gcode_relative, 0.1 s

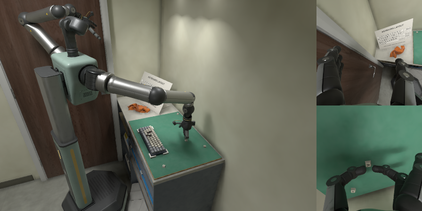R 529 -538 49, 2 3 -100, 63 78 4, 12, tips 0 -16 129, 23 102 129, 0 14 131, -23 102 129. L 327 243 675, 75 16 -64, -17 -89 -42, 126, tips 0 76 145, 23 -74 147, 0 -74 147, -23 -74 147. Base. Camera -322 -1169 871, 59 64 -48, 74 -67 2

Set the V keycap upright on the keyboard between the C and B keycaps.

T1 G91 G1 X2.8 Y-2.8 Z-1.1 A0.2 B0.2 C-3.6 S15.7
